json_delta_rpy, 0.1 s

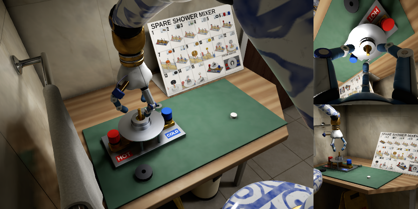R 541 132 157, 1 1 -100, 98 20 1, 60, tips 0 -37 141, 33 19 142, -33 19 142. Camera 76 300 566, 69 -34 -64, -48 -87 -6

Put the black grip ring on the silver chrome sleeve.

{"arm": {"position": {"x": -16.3, "y": 9.1, "z": -4.3}, "rotation": {"roll": 0.0, "pitch": -0.1, "yaw": -1.8}, "thumb": {"thumb_x": 0.0, "thumb_y": 2.4, "thumb_z": 0.3}, "index": {"index_x": 0.8, "index_y": 0.8, "index_z": 2.7}, "middle": {"middle_x": -0.8, "middle_y": 0.7, "middle_z": 2.6}}}
